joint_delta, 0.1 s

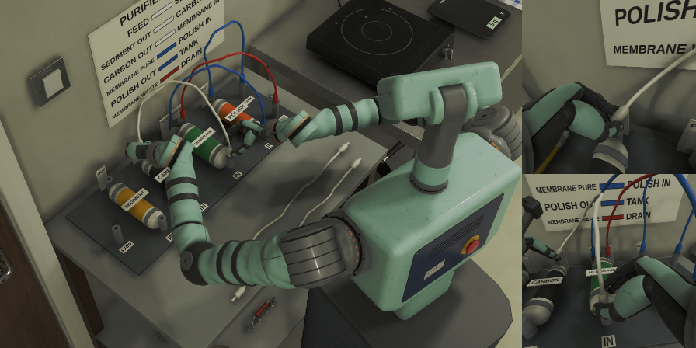R joints 57 25 -65 91 28 -56 133, 533 86 102, 15 73 -67, 98 -19 1, 26, tips 12 21 104, 17 58 105, 3 59 104. L joints 41 29 -24 75 21 -71 122, 671 268 84, 55 -32 -77, -55 -84 -5, 6, tips 16 -31 103, 17 -53 105, 3 -46 104. Torso joints 311. Base. Camera -406 698 1411, 49 -37 -78, -58 -81 2

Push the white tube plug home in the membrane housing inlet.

R570493473490627396463493t501504501i500495501m500496501 L500499499496498504501494t501477490i500516494m500507497 B500500500
